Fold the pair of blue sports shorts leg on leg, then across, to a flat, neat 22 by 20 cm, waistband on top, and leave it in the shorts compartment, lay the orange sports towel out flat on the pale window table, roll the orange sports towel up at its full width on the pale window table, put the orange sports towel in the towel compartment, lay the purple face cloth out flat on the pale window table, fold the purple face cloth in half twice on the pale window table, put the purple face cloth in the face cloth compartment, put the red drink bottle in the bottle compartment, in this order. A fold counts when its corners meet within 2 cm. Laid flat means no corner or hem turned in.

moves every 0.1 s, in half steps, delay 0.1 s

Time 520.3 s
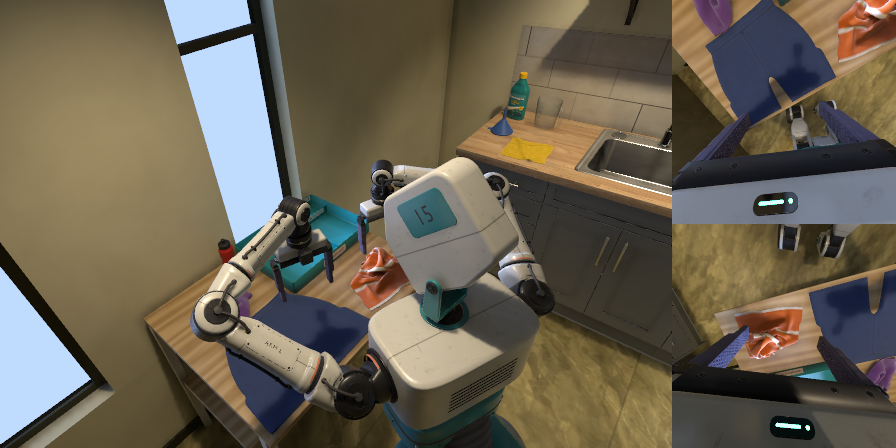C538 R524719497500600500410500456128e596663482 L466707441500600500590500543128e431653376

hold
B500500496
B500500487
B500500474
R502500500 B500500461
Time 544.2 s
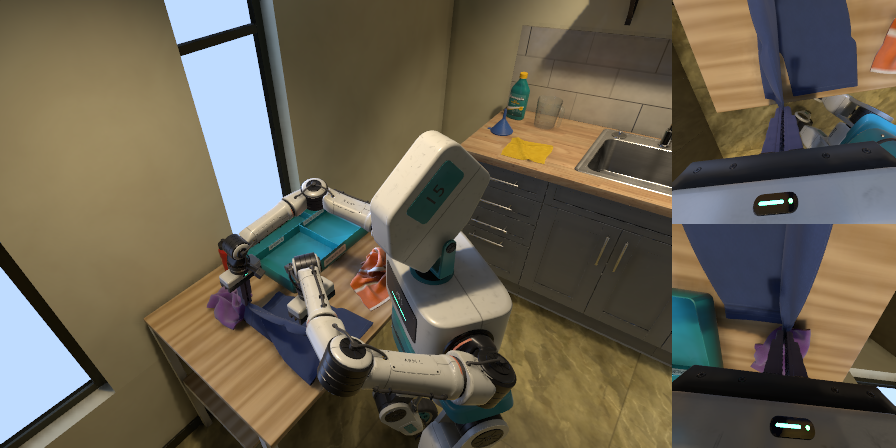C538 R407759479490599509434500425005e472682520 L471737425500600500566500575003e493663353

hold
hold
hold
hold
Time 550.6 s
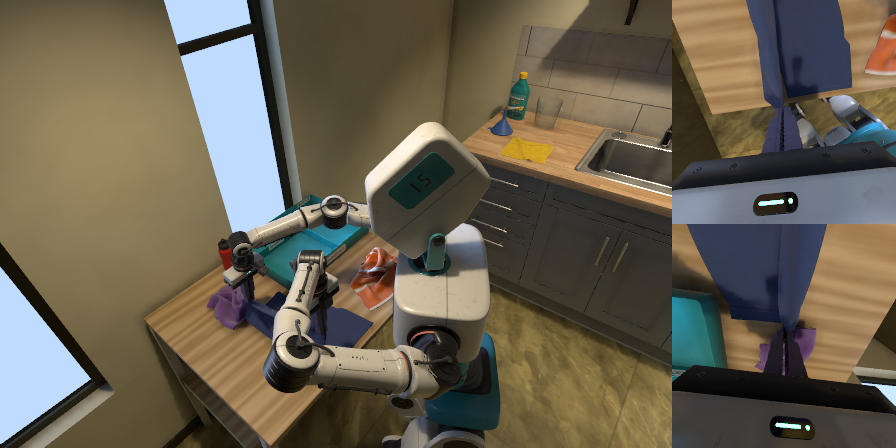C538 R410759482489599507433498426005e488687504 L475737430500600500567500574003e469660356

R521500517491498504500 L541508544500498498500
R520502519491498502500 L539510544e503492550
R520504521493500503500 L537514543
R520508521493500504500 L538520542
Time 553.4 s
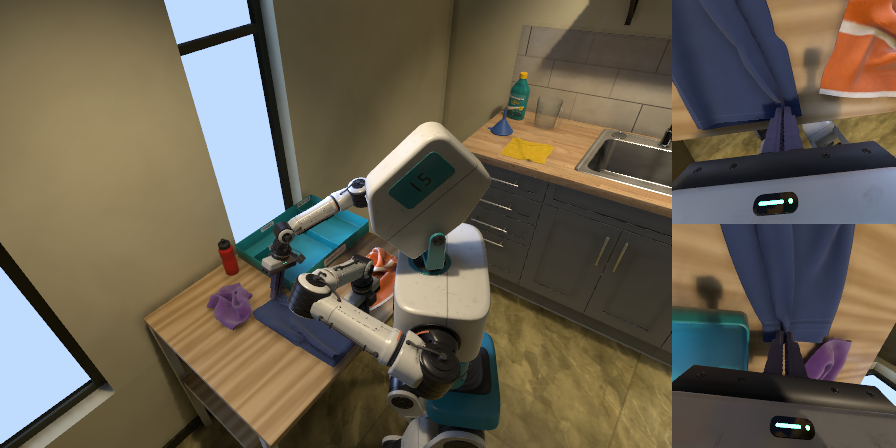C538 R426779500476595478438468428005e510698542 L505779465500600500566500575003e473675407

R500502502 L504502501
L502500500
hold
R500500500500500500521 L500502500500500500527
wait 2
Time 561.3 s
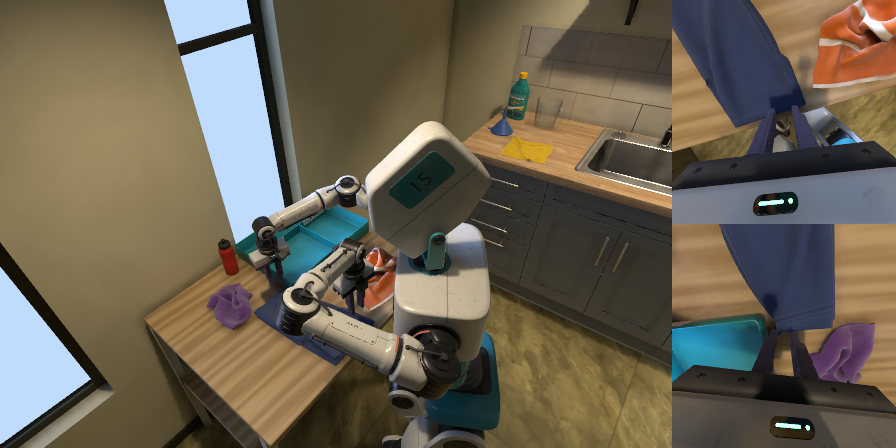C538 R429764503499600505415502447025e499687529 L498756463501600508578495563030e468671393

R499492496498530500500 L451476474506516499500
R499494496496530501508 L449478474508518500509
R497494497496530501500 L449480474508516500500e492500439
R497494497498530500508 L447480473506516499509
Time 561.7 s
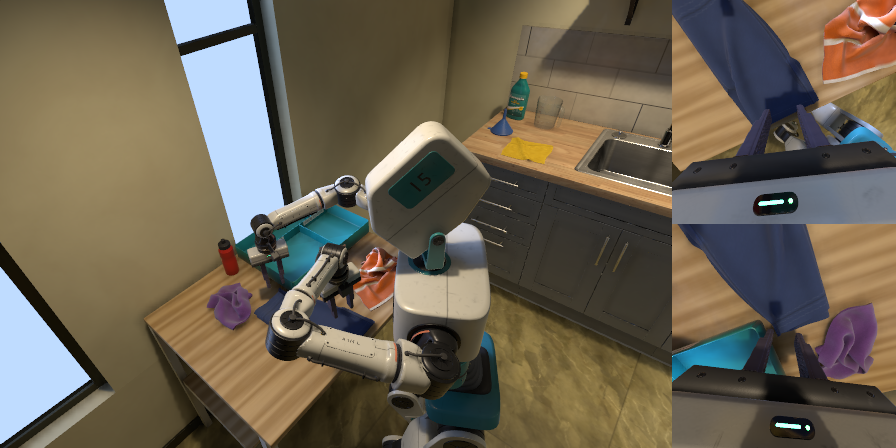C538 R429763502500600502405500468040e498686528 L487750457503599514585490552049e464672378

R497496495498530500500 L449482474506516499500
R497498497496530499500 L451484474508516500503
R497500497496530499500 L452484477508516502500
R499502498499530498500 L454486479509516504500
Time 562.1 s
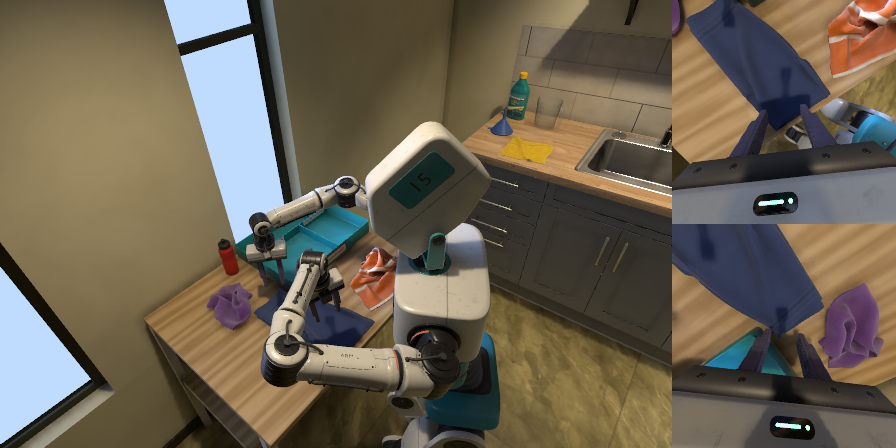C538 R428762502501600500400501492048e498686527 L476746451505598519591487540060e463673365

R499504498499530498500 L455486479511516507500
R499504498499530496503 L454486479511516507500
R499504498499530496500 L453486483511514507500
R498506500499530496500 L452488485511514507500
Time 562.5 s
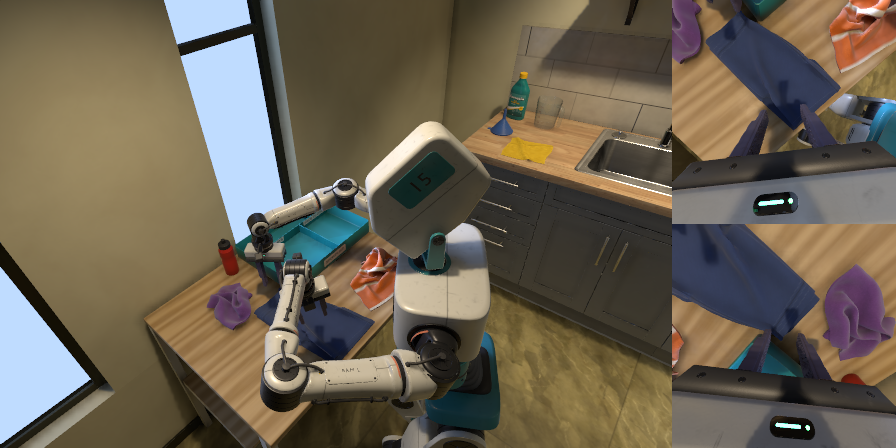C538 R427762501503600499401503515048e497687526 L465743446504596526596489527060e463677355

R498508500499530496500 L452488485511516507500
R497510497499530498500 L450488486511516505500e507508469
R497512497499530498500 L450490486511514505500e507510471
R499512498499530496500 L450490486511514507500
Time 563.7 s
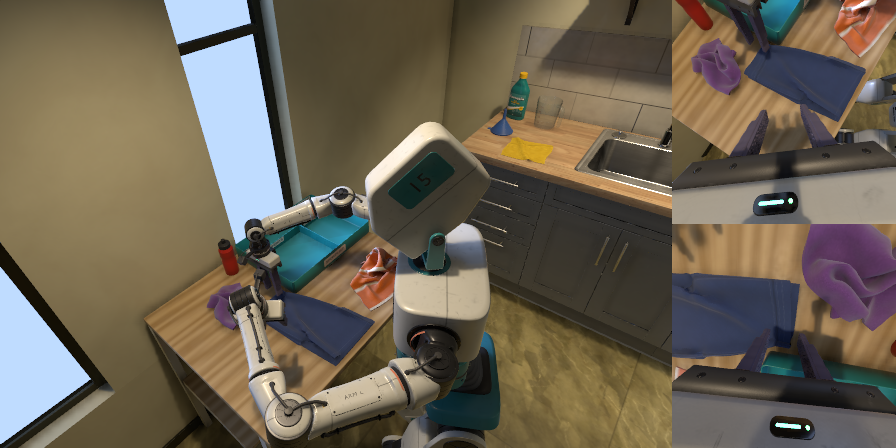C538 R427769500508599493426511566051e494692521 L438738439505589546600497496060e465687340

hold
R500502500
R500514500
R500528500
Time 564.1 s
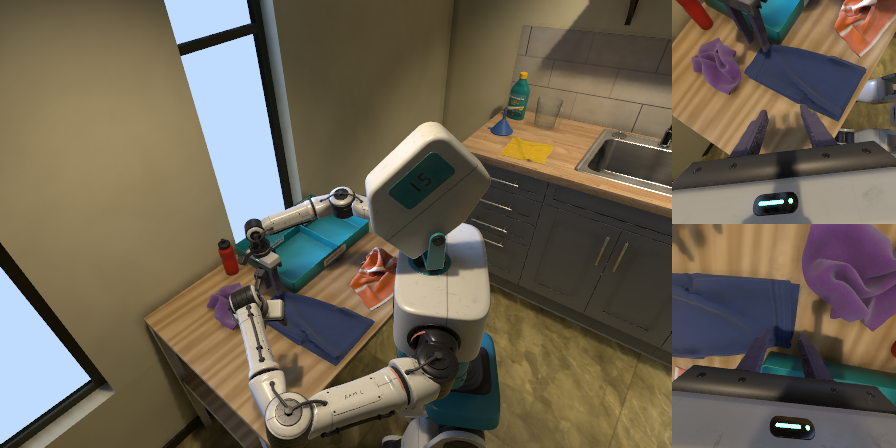C538 R426770500508599493426511566051e494692521 L438738439504589546600497496060e465687340

R498536500
R498538500e497510493
R500536500e501512496
R500532502e502518499
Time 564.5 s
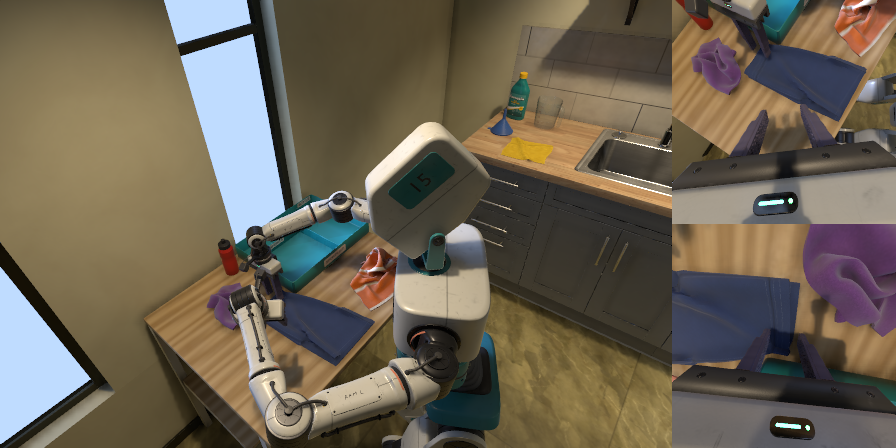C538 R426778500508599493426511566051e493695520 L438739439504589546600497496060e465687340

R500520500e502510499
hold
hold
hold
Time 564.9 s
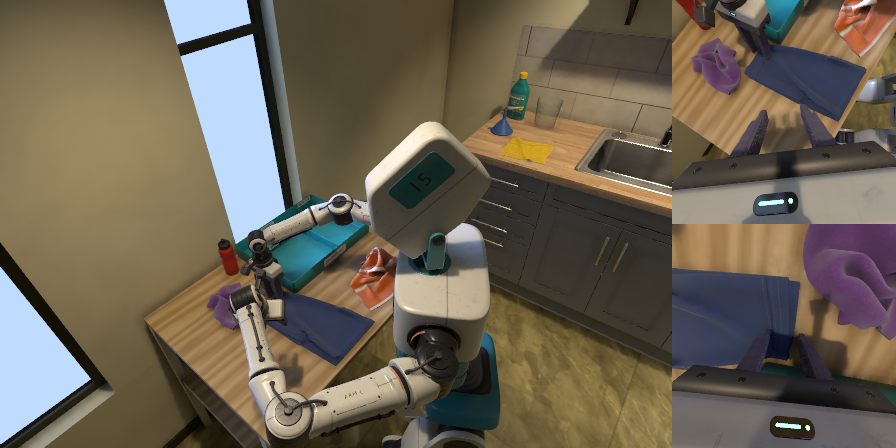C538 R426781500508599493426511566051e493698519 L438739439504589546600497496060e465686340

hold
R500502500
R500506500
R500506500
R500506500
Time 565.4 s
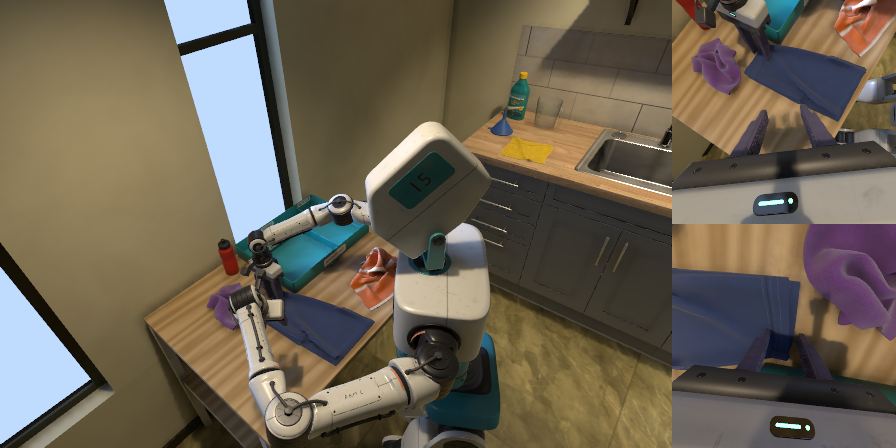C538 R426782500508599493426511566051e493698519 L438738439504589546600497496060e465686340

R500506500
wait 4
R500506500500500500494
hold
hold
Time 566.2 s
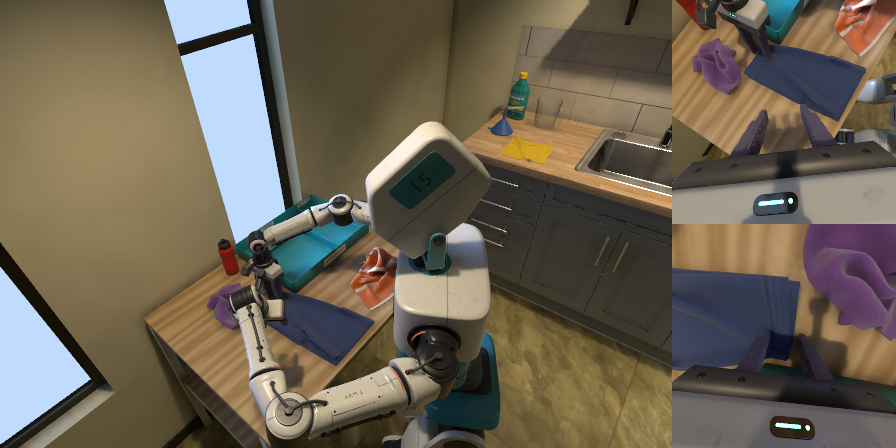C538 R426782500508599493426510566051e493698519 L438738439504589546600497496060e465686340

hold
R502506500500500500496
R502506499
R505506497500500500495
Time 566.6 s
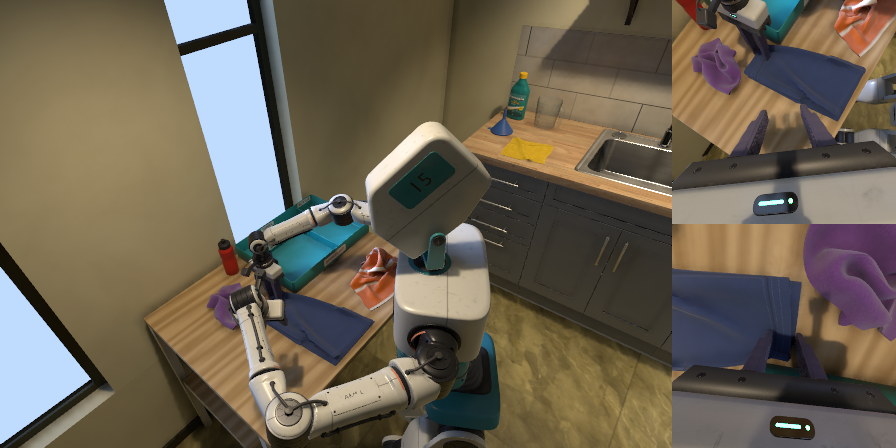C538 R426782500508599493426510566041e493698519 L438738439504589546600497496060e465686340

R505504497
R505506497500500500496
R505506497
R505506497500500500495
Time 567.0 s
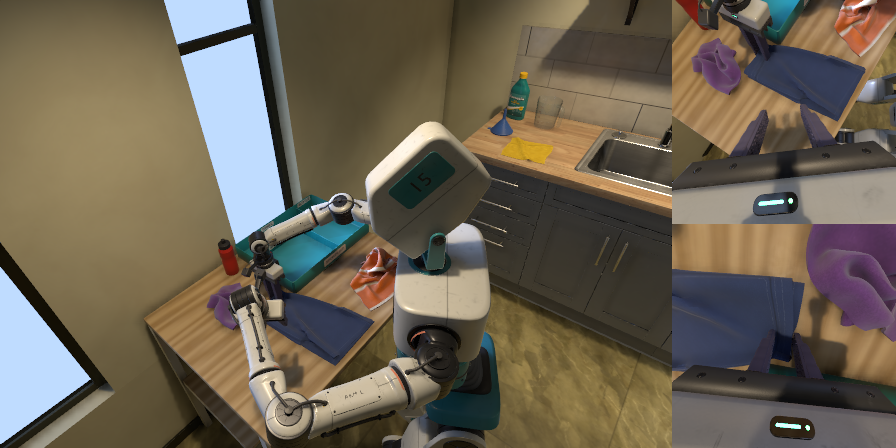C538 R427782499507599493426510566032e493698520 L438738439504589546600497496060e465686340

R507506497
R505506497500500500494
R505504497
R505506497500500498495
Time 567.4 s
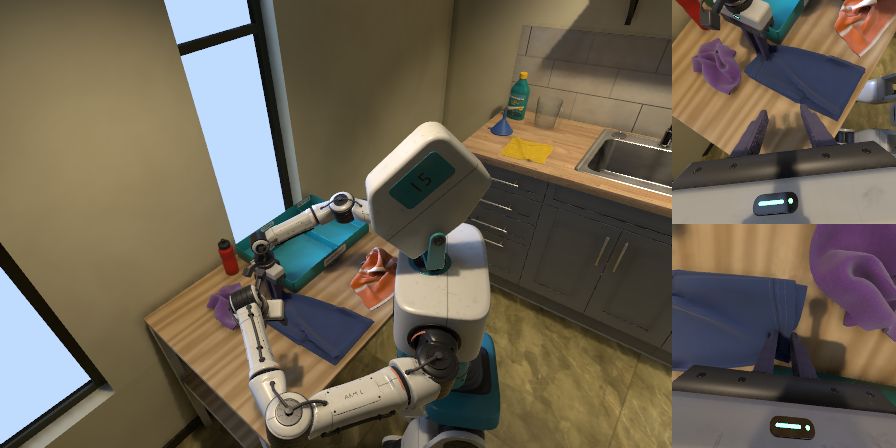C538 R428782498507599493426510566023e494697521 L438738439504589546600497496060e465686340

R505506497
R505504497500500500495
R507506497
R507506497500500500493
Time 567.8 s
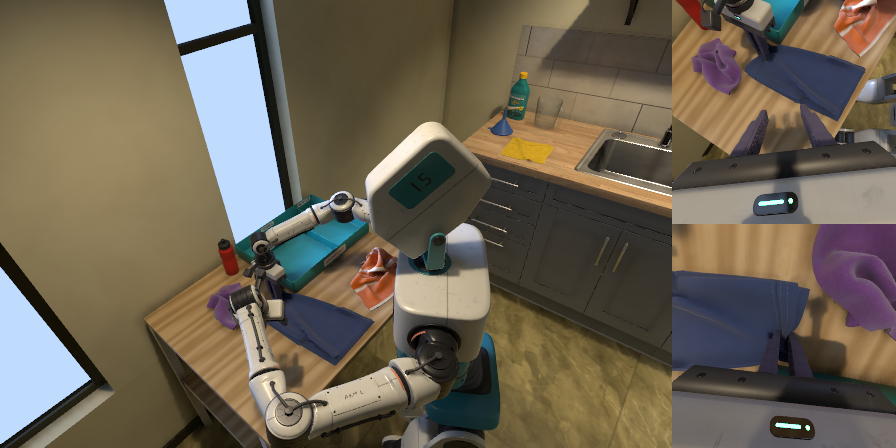C538 R429782498508599493426511566015e494697521 L438738439504589546600497496060e465686340

R507506497500500498493
R507508497500500498495
R507508496
R507510497
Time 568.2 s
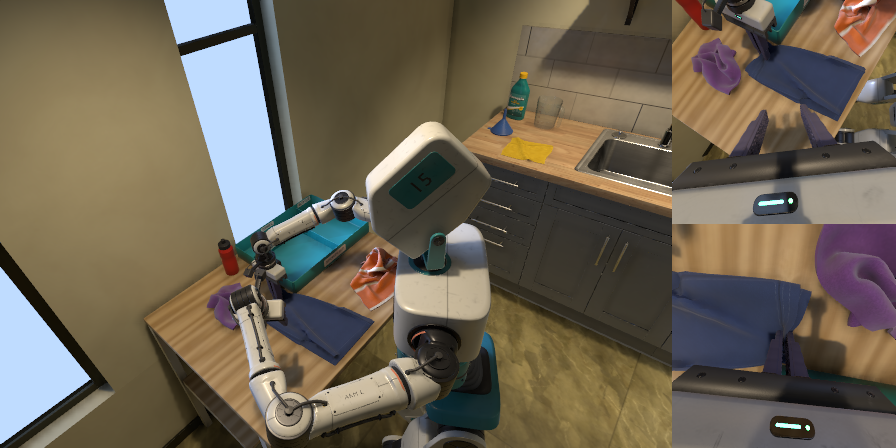C538 R430781497508599493426511566007e494696522 L438738439504589546600497496060e465686340

hold
hold
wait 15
R507488497502498500500
R511466496504498501500
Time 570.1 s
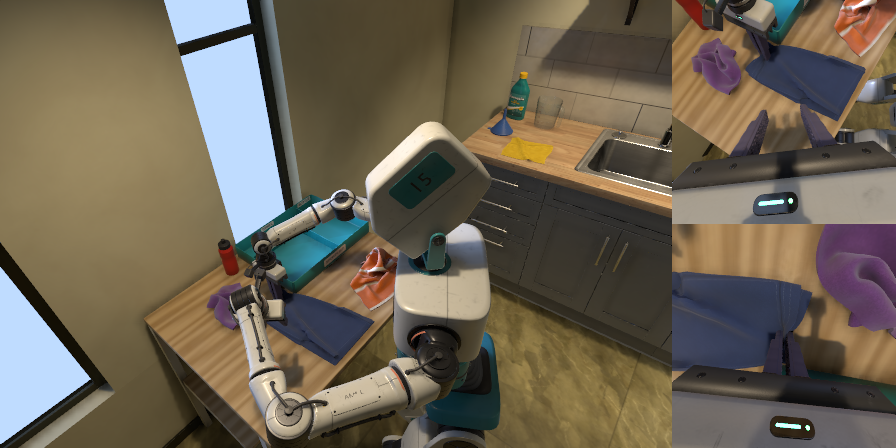C538 R430781497507599493426510566006e495696523 L438738439504589546600497496060e465686340

R509452496505500503500
R509448496503500503500
R512448494503500503500
R512450493503500503500
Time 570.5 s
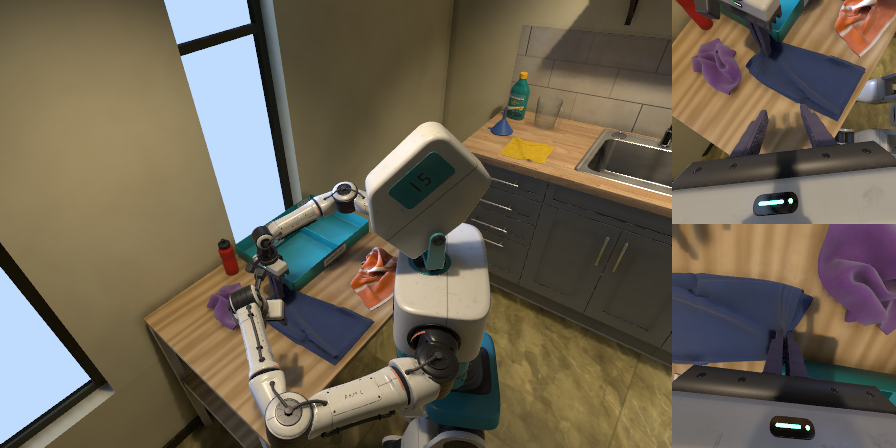C538 R432772496505600496425507566006e497690526 L438738439504589546600497496060e465686340

R512450491503500503500
R514450491503500503500
R517450490503500505500
R517454490503500505500
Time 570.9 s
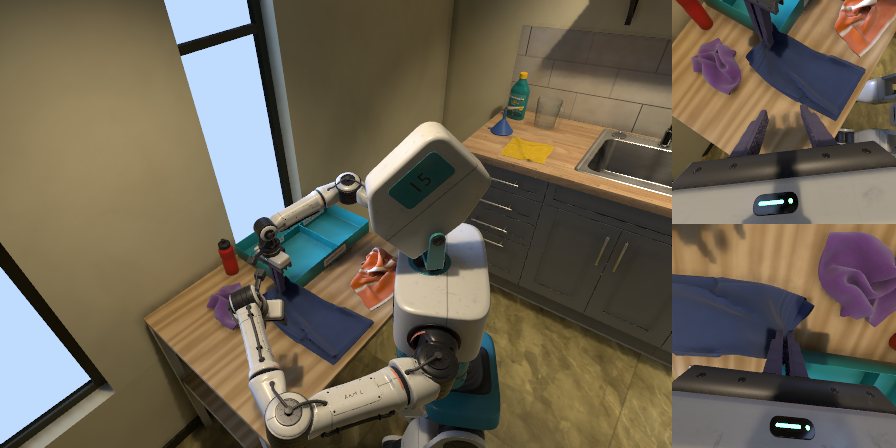C538 R435761494502600499425503566006e499683529 L438738439504589546600497496060e465686340

R512472494
hold
hold
hold
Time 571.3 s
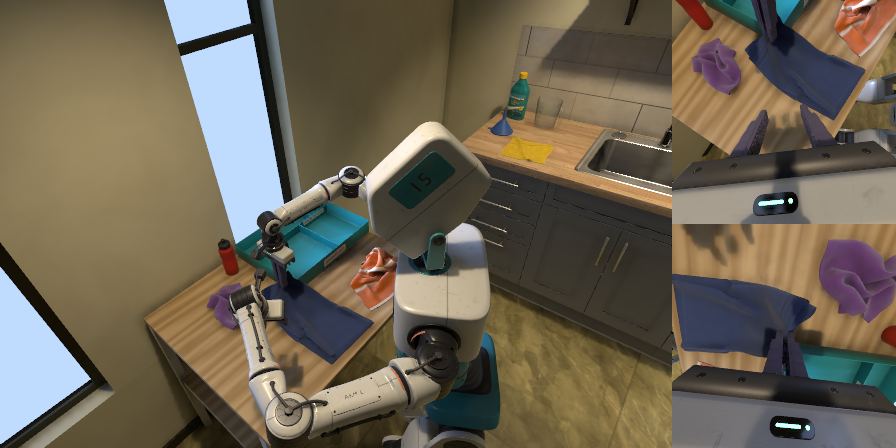C538 R437754492500600500425500566006e501679531 L438738439504589546600497496060e465686340

hold
hold
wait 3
R509478490502500500500
R519458480503500503500
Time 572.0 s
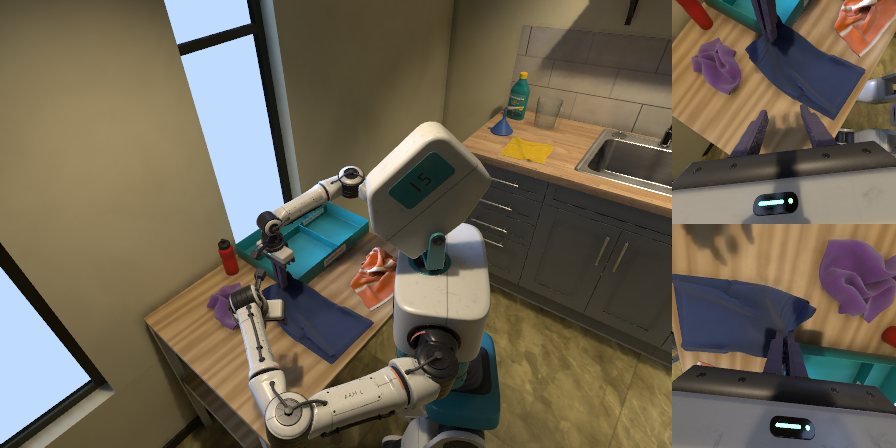C538 R437754492500600500425500566006e501679531 L438738439504589546600497496060e465686340

R524450477
R523452479501500502500
R521452480e511468498
R521450482502500500500
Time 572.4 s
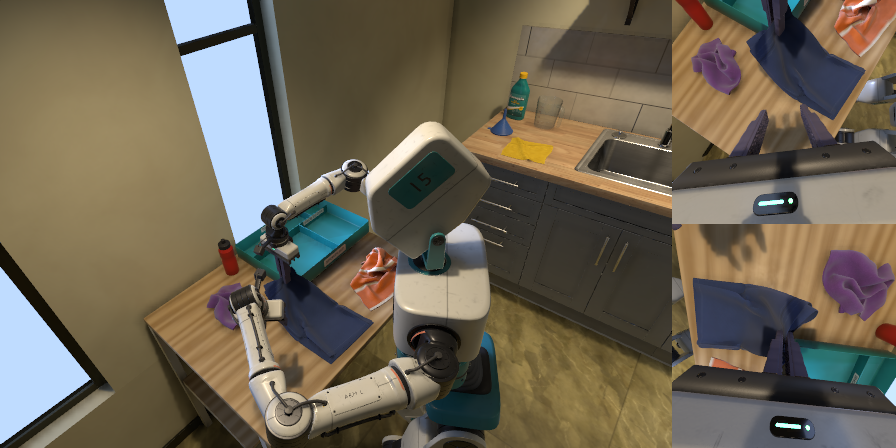C538 R442743487498600502425497566006e504673531 L438738439504589546600497496060e465686340

R522450483502500500500
R522450483501500502500
R522450483
R522450483501500502500
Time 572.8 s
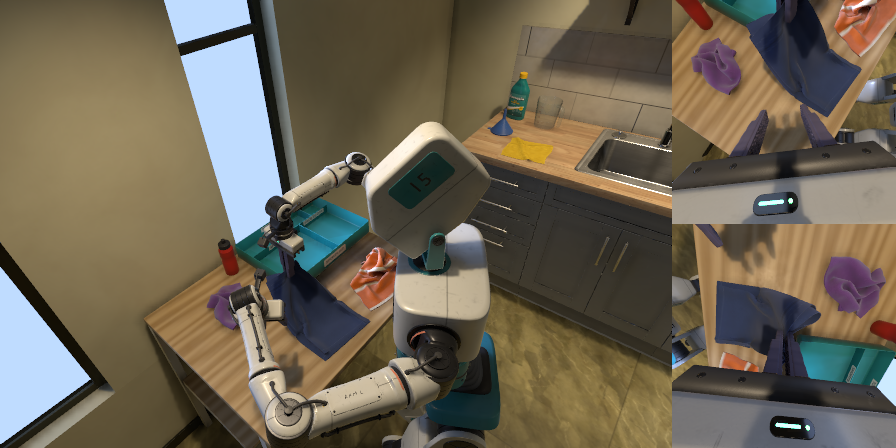C538 R447732483496600503425495566006e506667531 L438738439504589546600497496060e465687340

R520450484503500503500
R520448484503500503500
R522446483503500503500
R522444483503500503500
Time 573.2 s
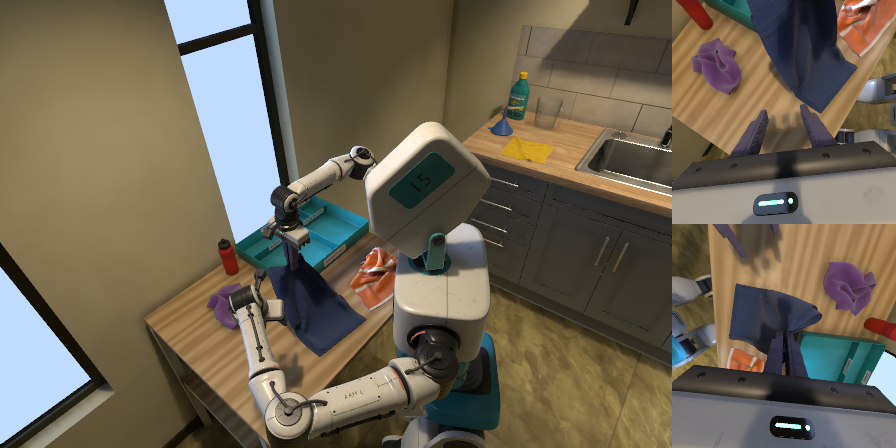C538 R452721480494600505425492566006e508661530 L438738439504589546600497496060e465687340

R522444483503500503500
R522446485503500503500e514466485
R521450488503500503500
R520450494503500503500
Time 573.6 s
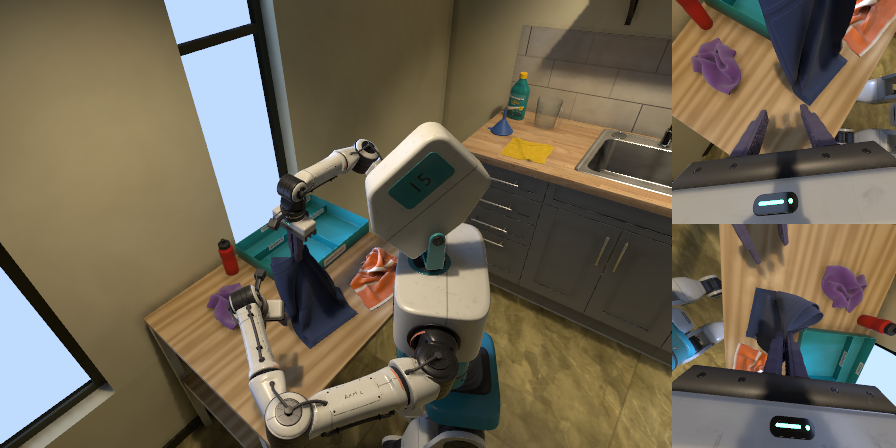C538 R457709476491599508425488566006e511654527 L438739439504589546600497496060e465687340

R520454501503500503500
R521456509503500503500
R522456520
R524456530502500500500
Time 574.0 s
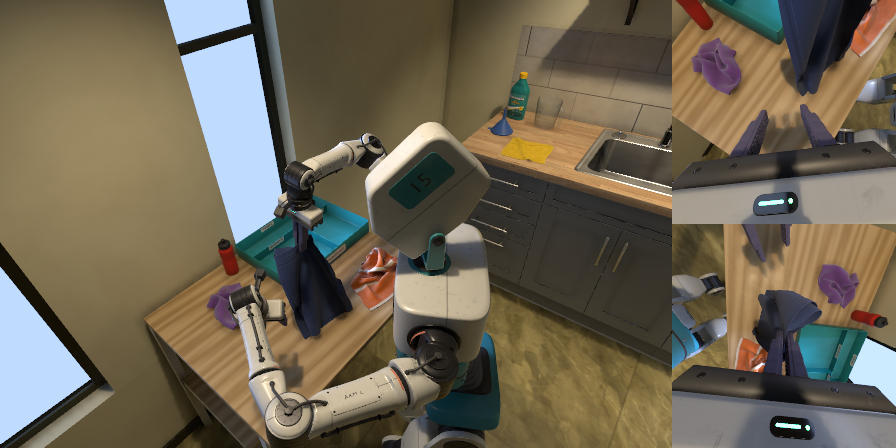C538 R462698477489599510426485565006e515649527 L438738439504589546600497496060e465687340

R525460541503500503500e536482521
R527466545e548476521
R524476547502500500500e544486523
R520488546504500501500
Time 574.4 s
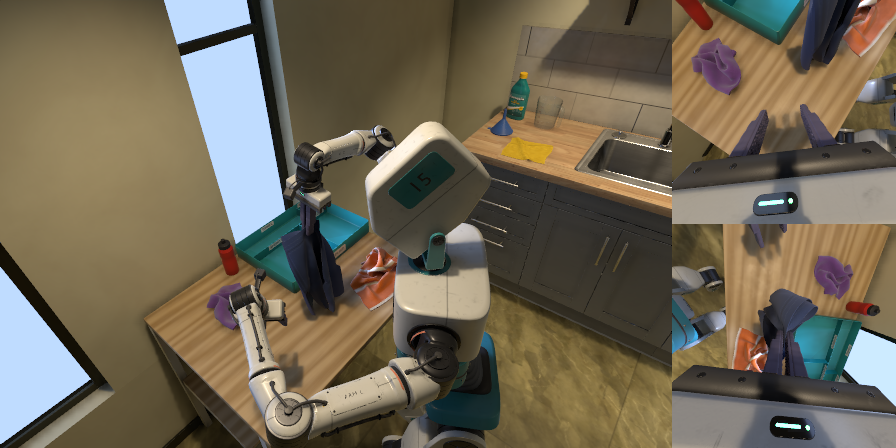C538 R467690486487599511426483565006e523646531 L438738439504589546600497496060e465686340

R516496547
R515498549501500502500e534504529
R513498552501502502500e541498526
R510498554e535504525
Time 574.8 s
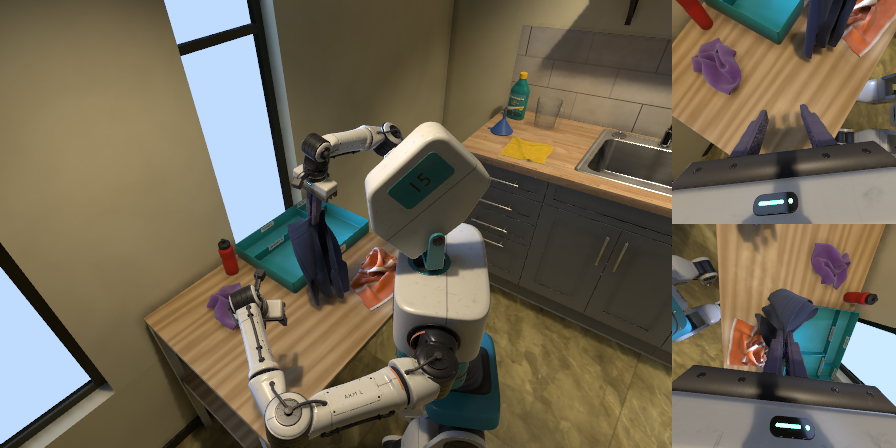C538 R471689497486598512426481565006e531646537 L438738439504589546600497496060e465687340

R507500557502500500500e527514525
R504500561503500503500e525518526
R504498563e523518526
R503498558e522518521
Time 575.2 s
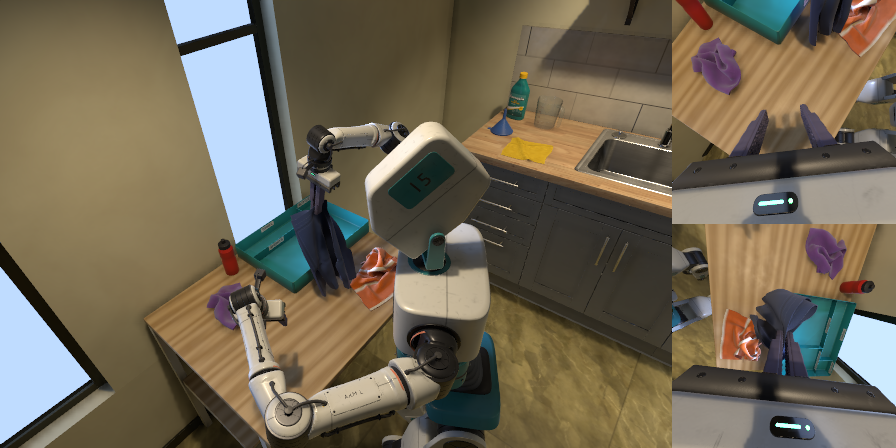C538 R472689510485598513427480565006e538649543 L438738439504589546600497496060e465687340

R502500535502500500500
R499500512
hold
hold
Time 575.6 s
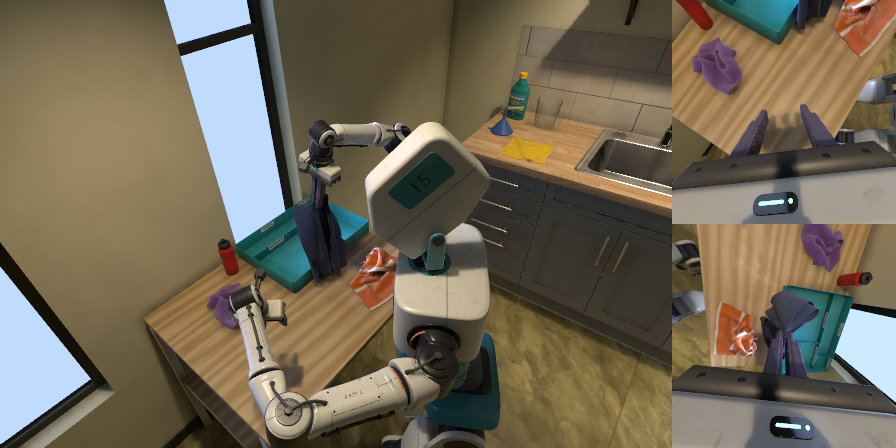C538 R473689516484598514427479565006e541652546 L438738439504589546600497496060e465687340

hold
hold
hold
hold
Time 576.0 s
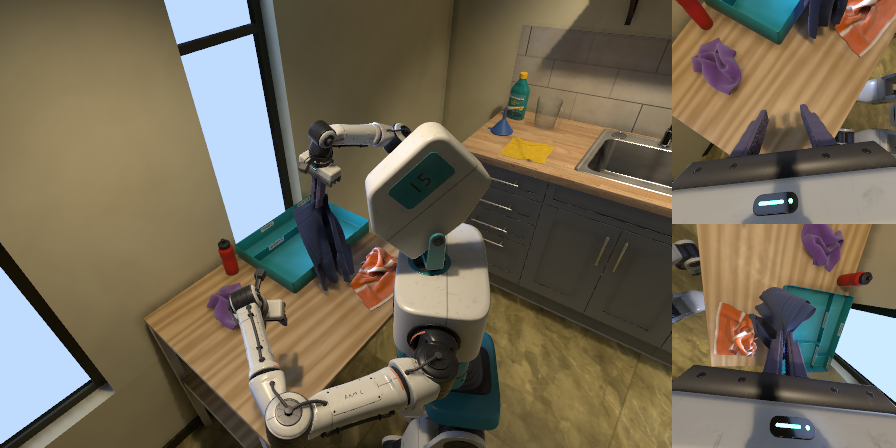C538 R473689516484598514427479565006e540652546 L438738439504589546600497496060e465687340

hold
hold
hold
hold
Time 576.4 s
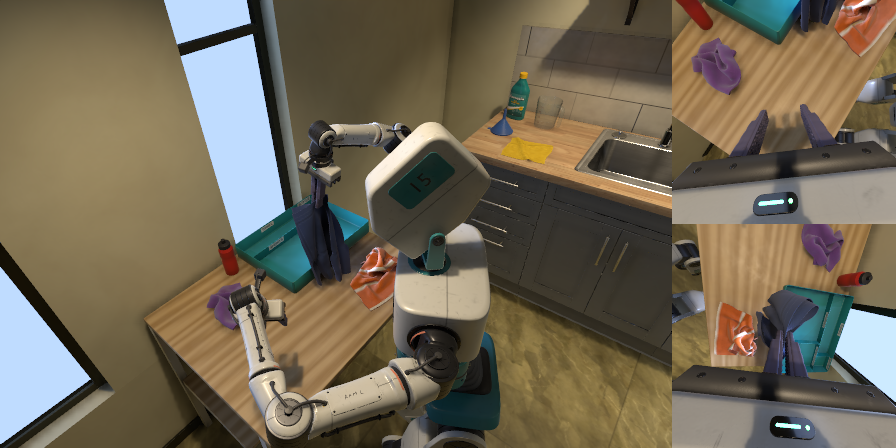C538 R473690516484598514427479565006e540652546 L438738439504589546600497496060e465687340

hold
hold
hold
hold
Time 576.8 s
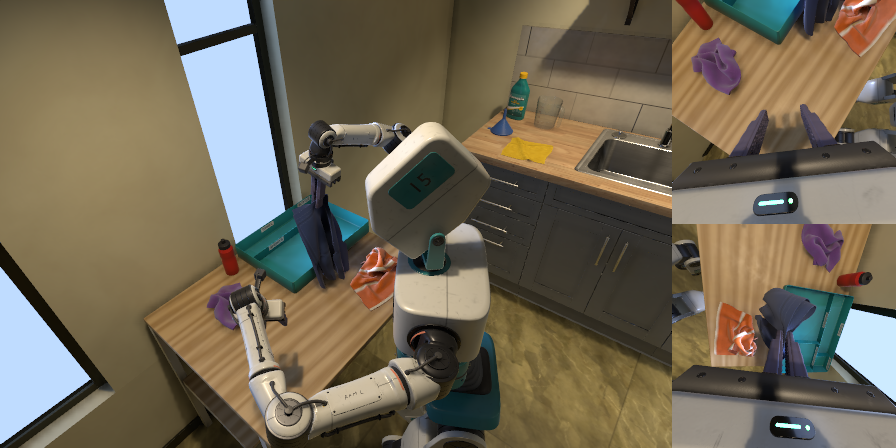C538 R473690516484598514427479565006e540652546 L438738439504589546600497496060e465687340

hold
hold
hold
hold
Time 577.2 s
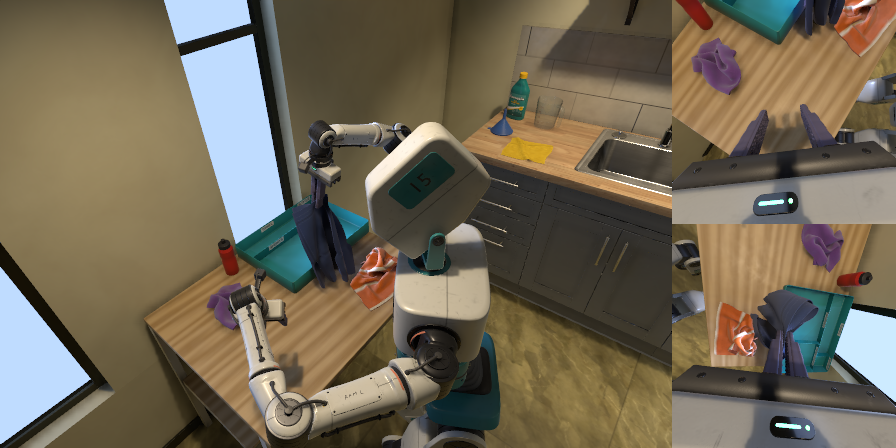C538 R473690516484598514427479565006e540652546 L438738439504589546600497496060e465687340

hold
hold
hold
hold
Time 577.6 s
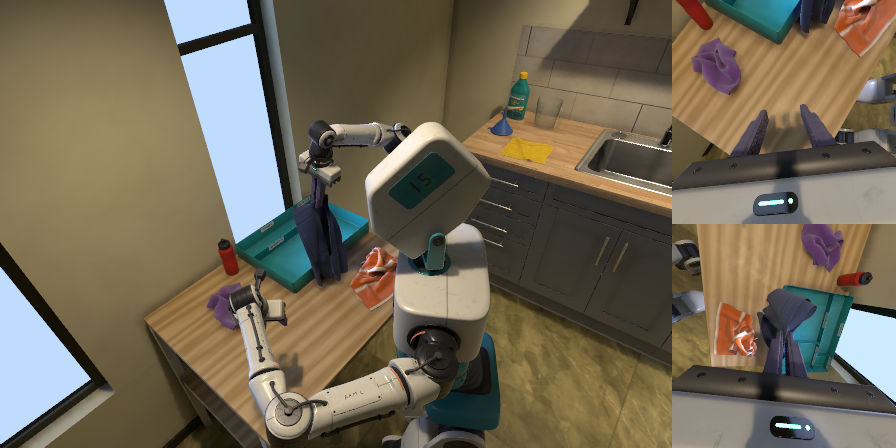C538 R473690516484598514427479565006e540652546 L438738439504589546600497496060e465687340

hold
hold
hold
hold
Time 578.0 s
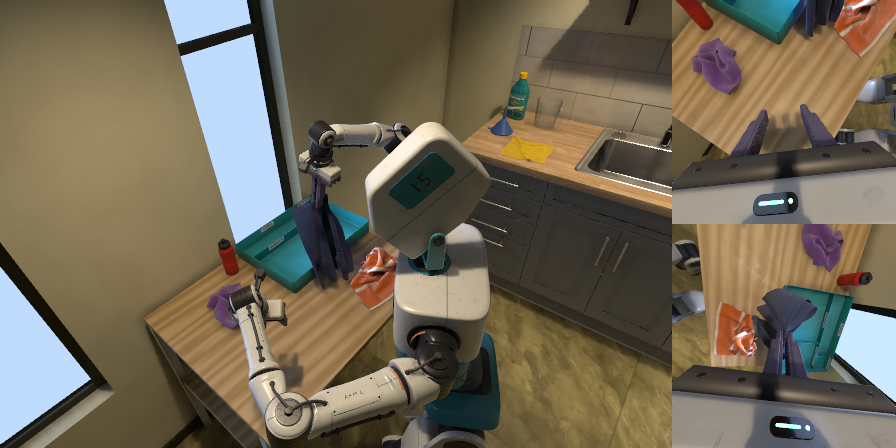C538 R473690516484598514427479565006e540652546 L438738439504589546600497496060e465687340

hold
hold
hold
hold
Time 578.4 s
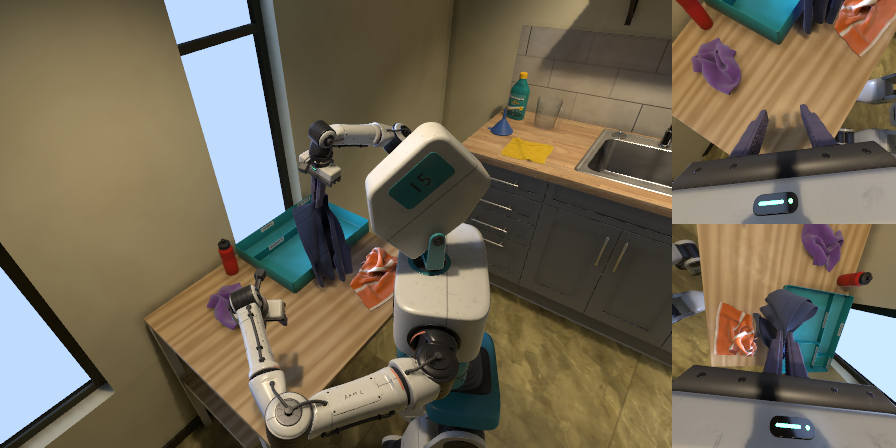C538 R473690516484598514427479565006e540652546 L438738439504589546600497496060e465687340

hold
hold
hold
hold
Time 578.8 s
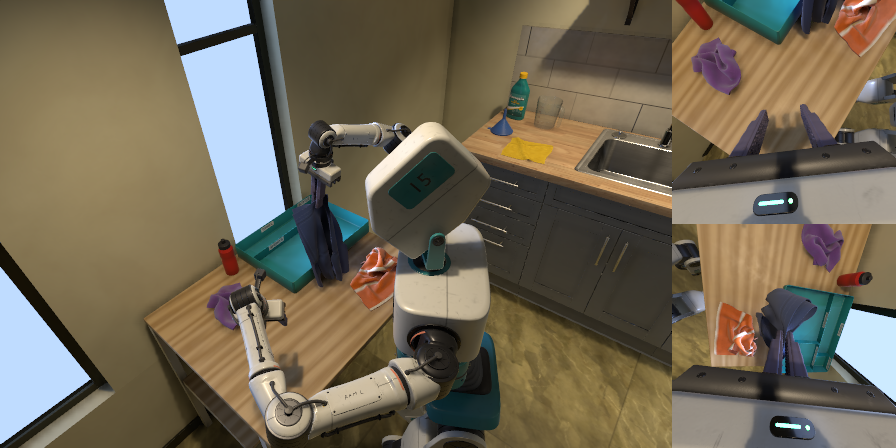C538 R473690516484598514427479565006e540652546 L438738439504589546600497496060e465687340

hold
hold
hold
hold
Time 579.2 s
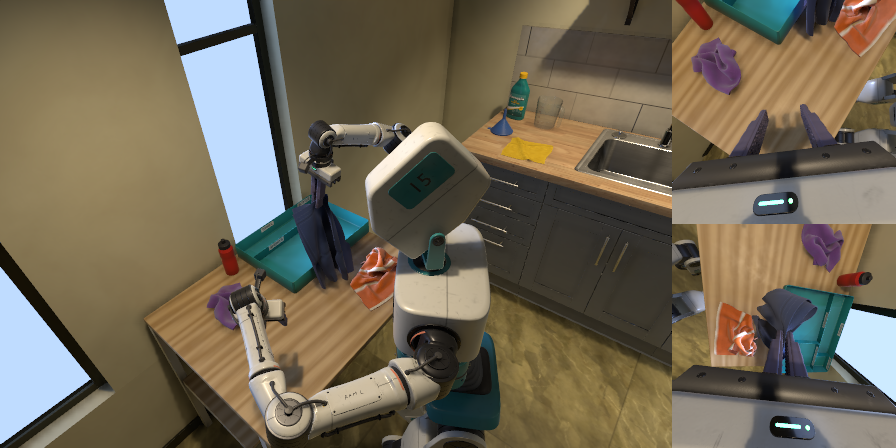C538 R473690516484598514427479565006e540652546 L438738439504589546600497496060e465687340

hold
hold
hold
hold
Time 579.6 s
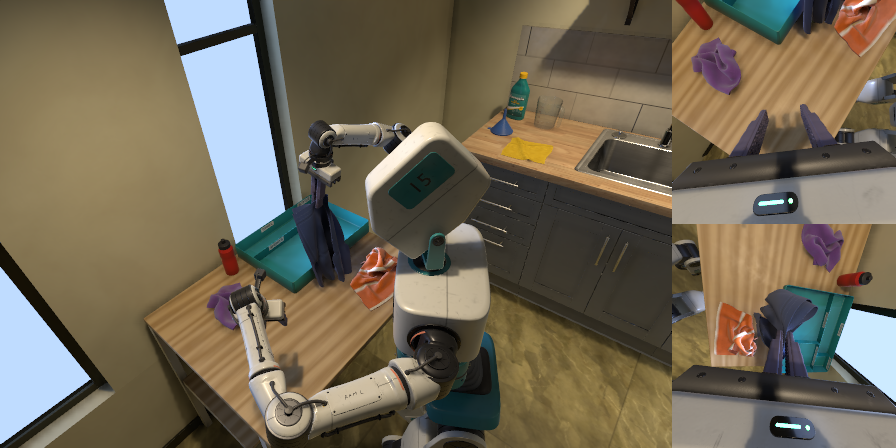C538 R473690516484598514427479565006e540652546 L438738439504589546600497496060e465687340

hold
hold
hold
hold
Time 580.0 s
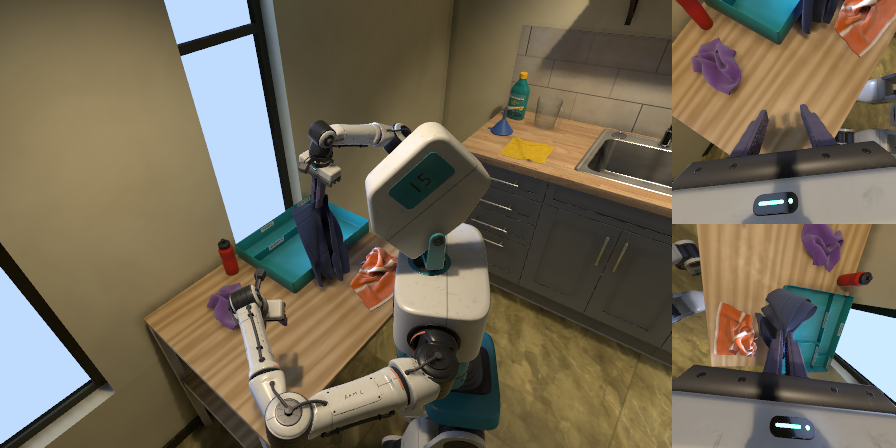C538 R473690516484598514427479565006e540652546 L438738439504589546600497496060e465687340

hold
hold
hold
hold
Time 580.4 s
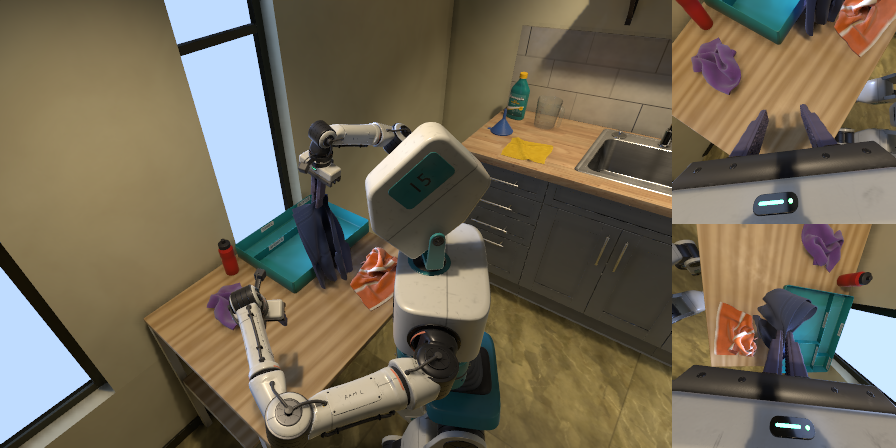C538 R473690516484598514427479565006e540652546 L438738439504589546600497496060e465687340

hold
hold
hold
hold
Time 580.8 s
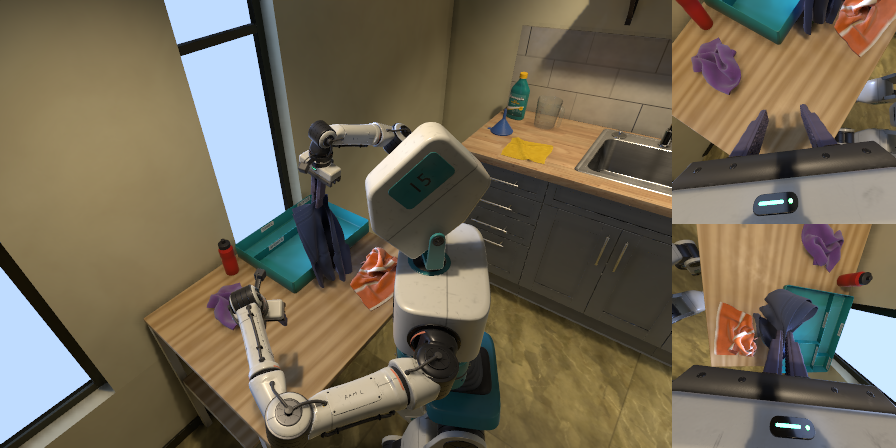C538 R473690516484598514427479565006e540652546 L438738439504589546600497496060e465687340

hold
hold
hold
hold
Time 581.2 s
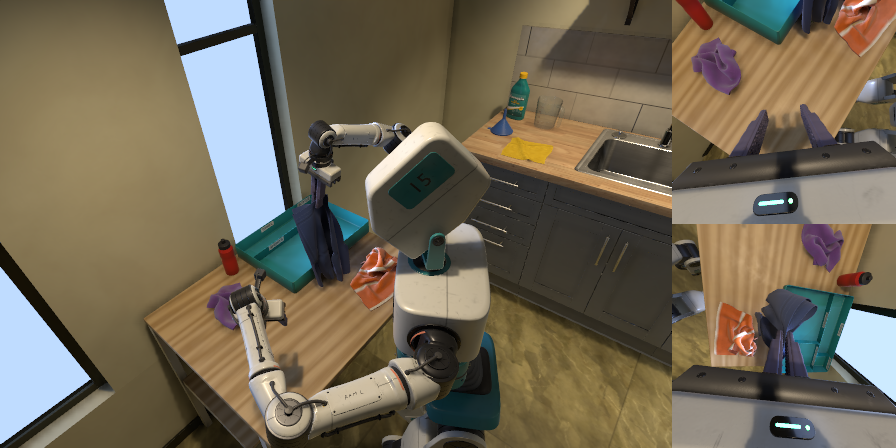C538 R473690516484598514427479565006e540652546 L438738439504589546600497496060e465687340

hold
hold
hold
hold
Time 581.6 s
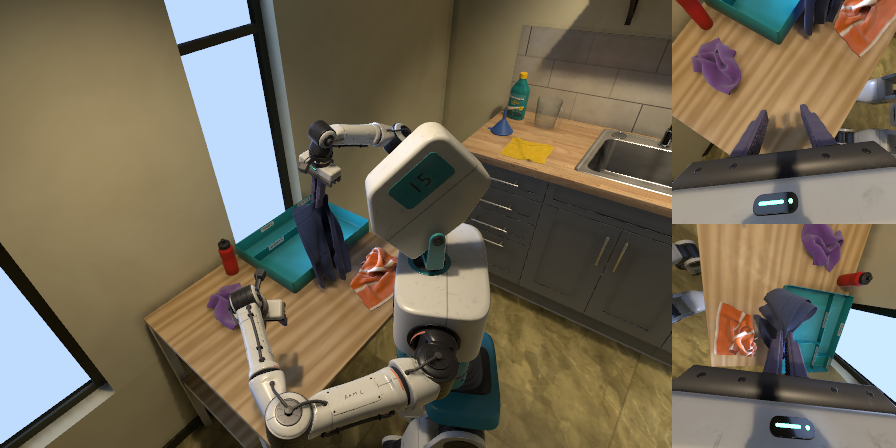C538 R473690516484598514427479565006e540652546 L438738439504589546600497496060e465687340

hold
hold
hold
hold
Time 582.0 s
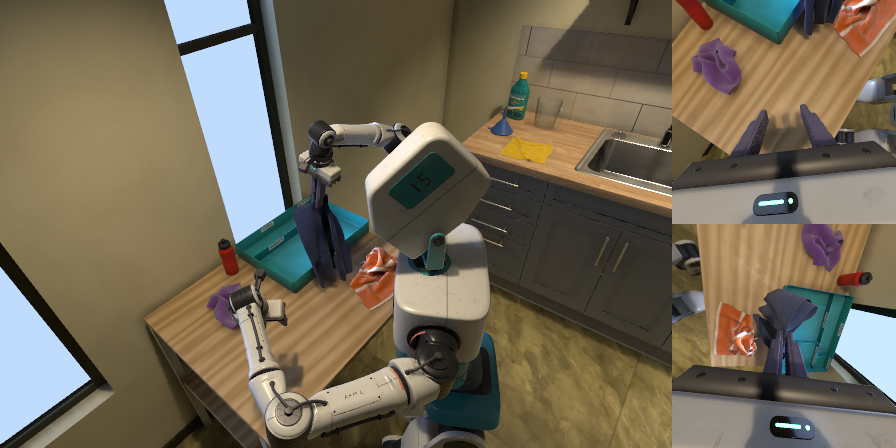C538 R473690516484598514427479565006e540652546 L438738439504589546600497496060e465687340

hold
hold
hold
hold
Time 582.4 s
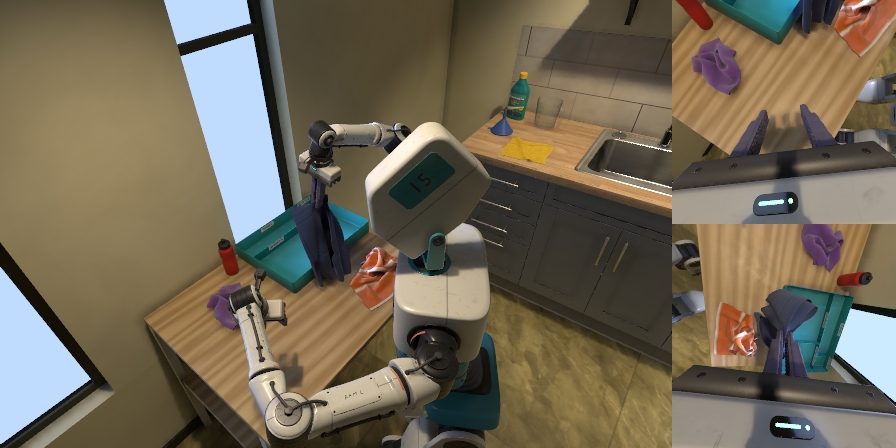C538 R473690516484598514427479565006e540652546 L438738439504589546600497496060e465687340

hold
hold
hold
hold
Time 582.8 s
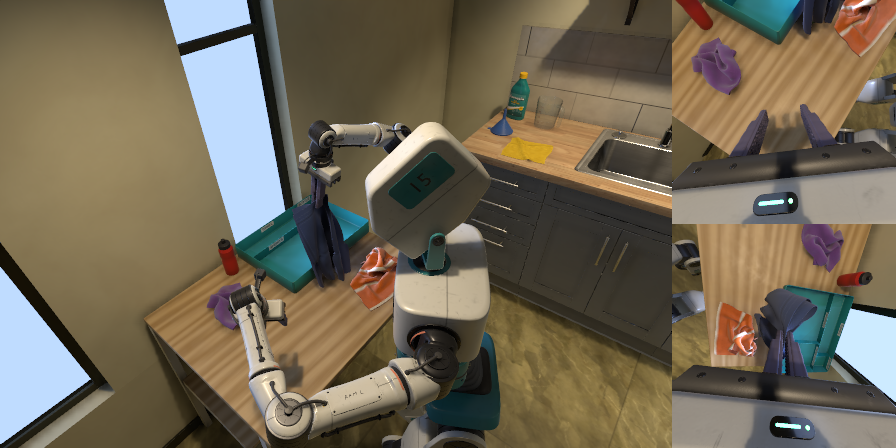C538 R473690516484598514427479565006e540652546 L438738439504589546600497496060e465687340

hold
hold
hold
hold
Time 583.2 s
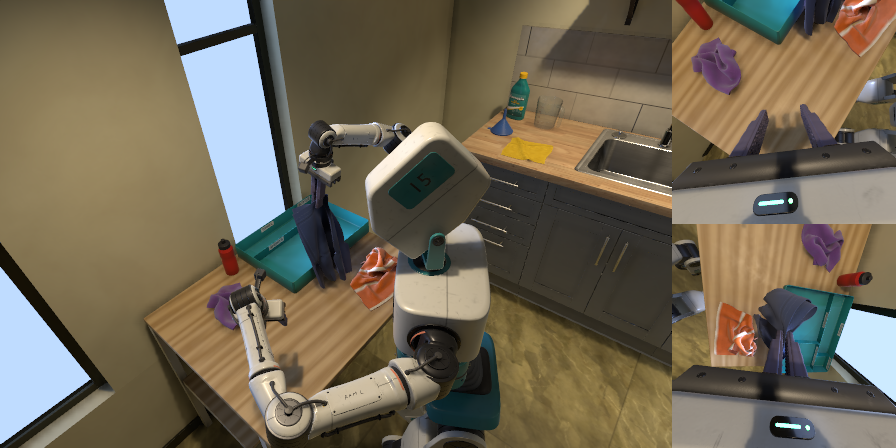C538 R473690516484598514427479565006e540652546 L438738439504589546600497496060e465687340

hold
hold
hold
hold
